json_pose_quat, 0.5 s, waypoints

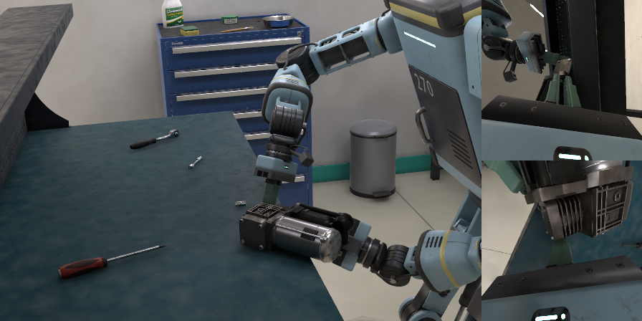R 472 -53 38, 30 29 -91, 62 66 42, 0. L 380 -4 8, 84 -40 37, 51 30 -81, 10. Base. Camera 712 1391 697, -12 -93 -34, -99 15 -5
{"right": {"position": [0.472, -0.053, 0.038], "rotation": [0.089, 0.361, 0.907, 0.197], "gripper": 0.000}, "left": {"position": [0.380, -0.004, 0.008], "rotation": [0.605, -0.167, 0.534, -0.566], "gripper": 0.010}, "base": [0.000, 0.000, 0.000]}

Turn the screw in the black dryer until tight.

{"left": {"position": [0.381, -0.001, 0.006], "rotation": [0.780, 0.059, 0.558, -0.277], "gripper": 0.000}}
